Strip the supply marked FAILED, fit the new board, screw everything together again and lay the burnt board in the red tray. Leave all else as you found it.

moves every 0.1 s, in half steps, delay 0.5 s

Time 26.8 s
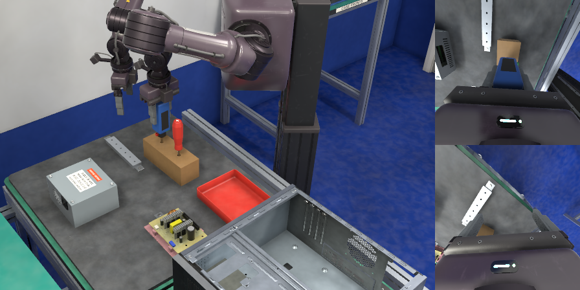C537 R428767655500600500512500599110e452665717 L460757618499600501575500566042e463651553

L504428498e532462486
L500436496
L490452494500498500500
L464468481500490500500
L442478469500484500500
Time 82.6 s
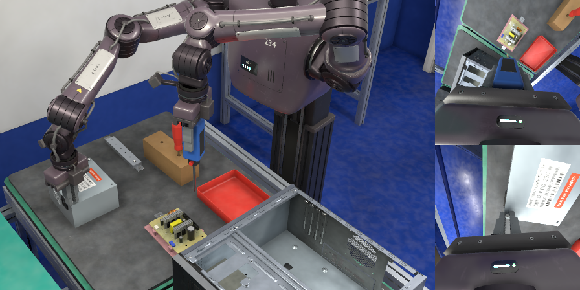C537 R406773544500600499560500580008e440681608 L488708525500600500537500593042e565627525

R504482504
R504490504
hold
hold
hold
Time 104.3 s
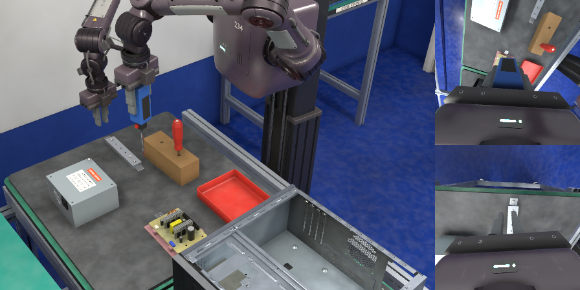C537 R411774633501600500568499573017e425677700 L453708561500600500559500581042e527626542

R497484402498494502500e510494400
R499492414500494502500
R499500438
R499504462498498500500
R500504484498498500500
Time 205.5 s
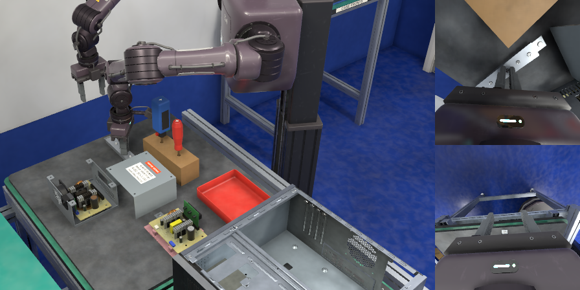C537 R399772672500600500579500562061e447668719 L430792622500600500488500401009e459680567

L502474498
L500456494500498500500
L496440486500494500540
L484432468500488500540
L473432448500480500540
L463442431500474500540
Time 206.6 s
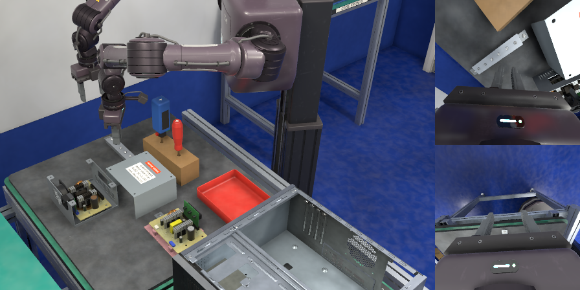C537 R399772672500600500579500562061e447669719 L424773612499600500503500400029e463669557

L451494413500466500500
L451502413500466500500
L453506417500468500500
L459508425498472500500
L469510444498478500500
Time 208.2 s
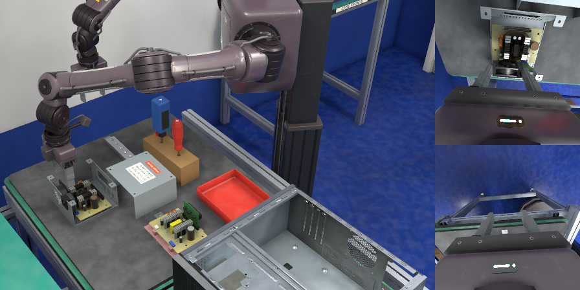C537 R399772672500600500579500562061e447669719 L397770565500600500562501421066e466673548

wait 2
L504512502
L504528502
L504536502
L504536500
L504530500
L504522500
L504510500
hold
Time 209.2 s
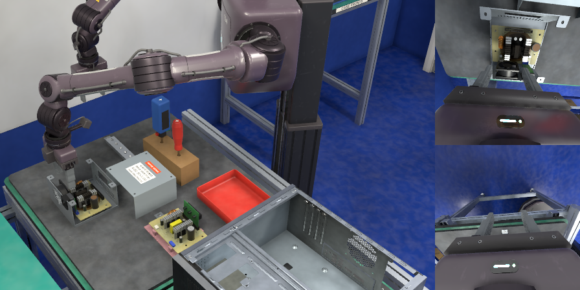C537 R399772672500600500579500562061e447669719 L397774565500600500562500421066e465676549

hold
L502498500500500500483
hold
hold
hold
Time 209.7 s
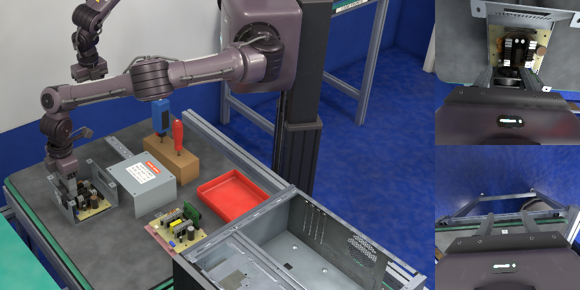C537 R399772672500600500579500562061e447669719 L397781565500600500562500421066e465679549

hold
hold
L504492500
L504482500
L504470500
L504464500
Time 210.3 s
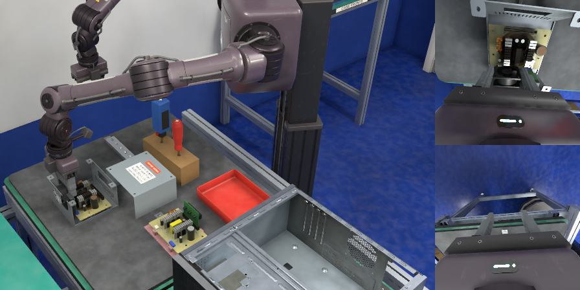C537 R399772672500600500579500562061e447669719 L397781565500600500562500421059e465679550

L502456500
L502444500
L504442500
L504448500
L504464500
Le496490512
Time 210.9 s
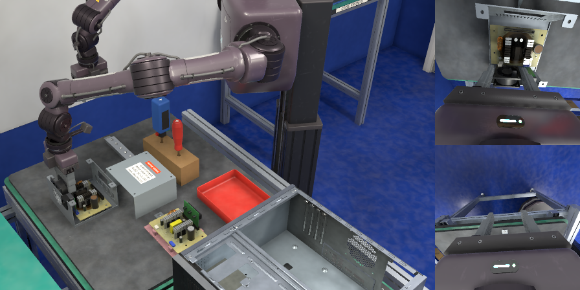C537 R399772672500600500579500562061e447669719 L397774565500600500562501421059e466675548

L502496500
hold
hold
hold
hold
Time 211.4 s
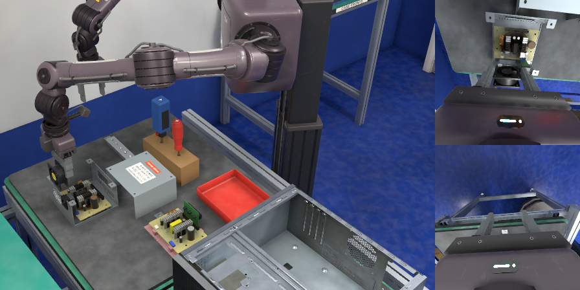C537 R399772672500600500579500562061e447669719 L397762565500600500562501421059e467669547

L504498500
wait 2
L520486488
L540474473
L565468457
L581470445
L589484437500502500500
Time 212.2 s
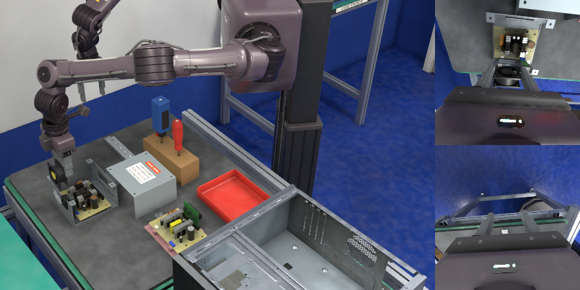C537 R399772672500600500579500562061e447669719 L397762565500600500562500421059e467668547

L587504437
L581532445
L571556453
L553580465500502498500
L534592479
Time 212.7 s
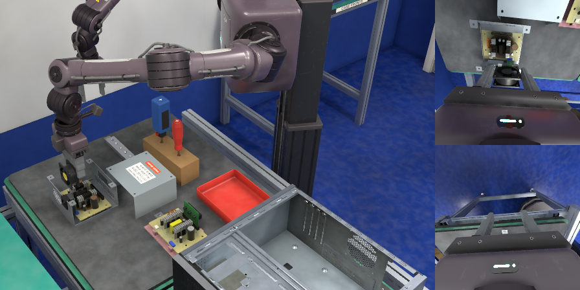C537 R399772672500600500579500562061e447668719 L412756555499600500561501421059e483663529

L518588490500500500500
L508572496
L504548500
L504528502
L502512502
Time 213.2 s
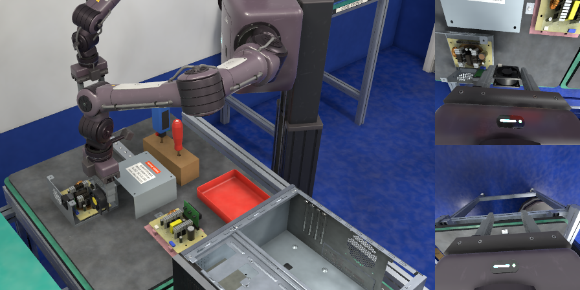C537 R399772672500600500579500562061e447669719 L430770542500600501560500420059e494671518

hold
hold
hold
hold
hold
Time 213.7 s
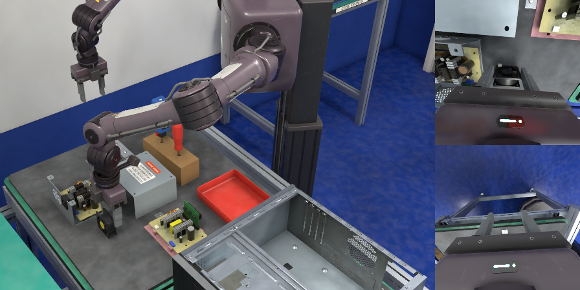C537 R399772672500600500579500562061e447669719 L432786541500600501560500420059e492677519

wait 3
L502498502500500500510
L502498502500500500505
hold
hold
L502498500
hold
L502492502
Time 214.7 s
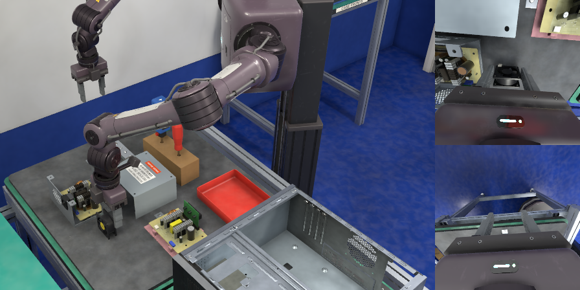C537 R399772672500600500579500562061e447669718 L432786541500600500561500420066e492677519

L502478502e502504498
L500460502500498502500e512502492
L500442502500494500500
L492434504500484500500
L478440510500466500500e486474512
L468454514500448500480
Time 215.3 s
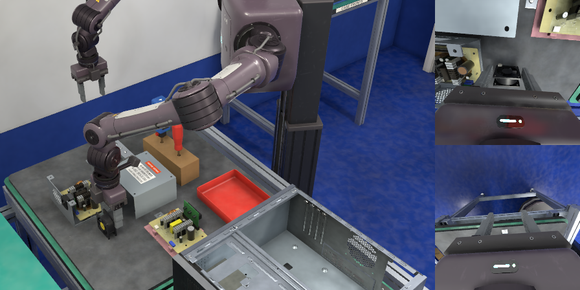C537 R399772672500600500579500562061e447668718 L432784541500600500560500420064e493677518

L460466515500438498500
L458478517500432498500
L456488517500432500500
L456492515500432500500
L458498517500430500500
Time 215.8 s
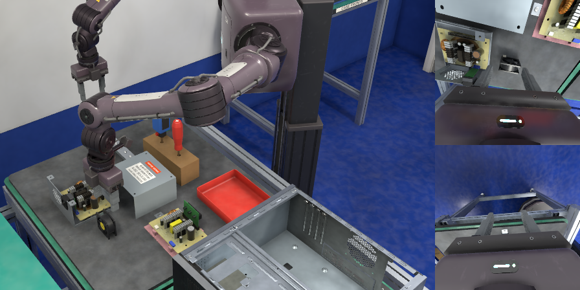C537 R399772672500600500579500562061e447669719 L427769542499600501578501438064e493672519

L458502517500430500500e455512539
L458506517500430500500e455498545
L458508515500432500500e457500547
L462508513498438500500
L472510512498450500500
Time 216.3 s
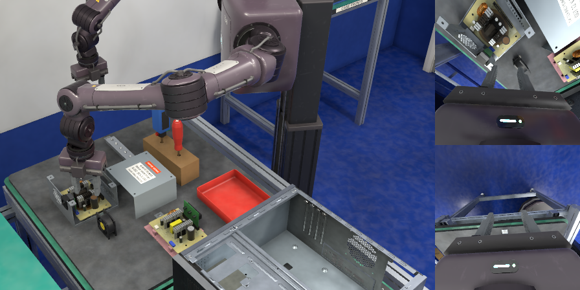C537 R399772672500600500579500562061e447669719 L414766546500600501600500499044e483675526

L482512510500468502500
L492510504500482502500
L498504502
L502500502500498500500
hold
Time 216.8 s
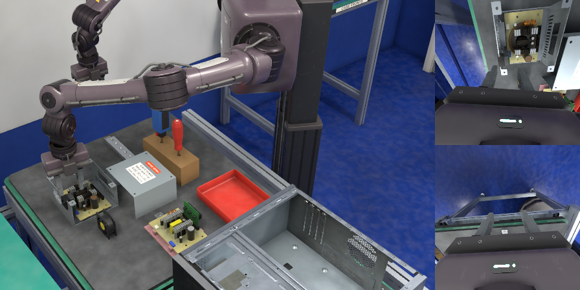C537 R399772672500600500579500562061e447669719 L403768550500600500584500555044e473677536

hold
hold
hold
hold
L502512498
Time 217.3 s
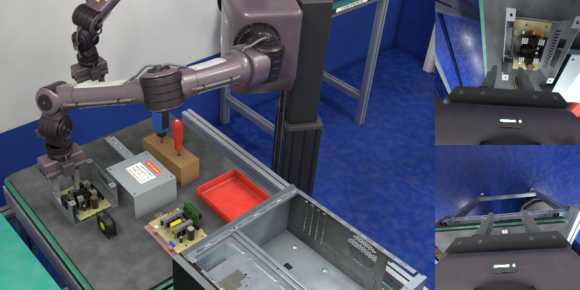C537 R399772672500600500579500562061e447669719 L401770551500600500579500562044e472678538

L500526498
L502532500
L502530502
L502526502
L502518500
L504510500
hold
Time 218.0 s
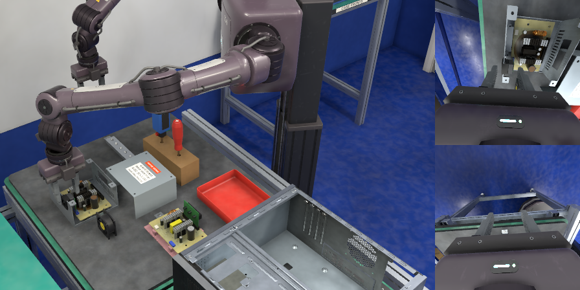C537 R399772672500600500579500562061e447669719 L401775550500600500579500562044e471681539

hold
L504496500500502500472
hold
hold
hold
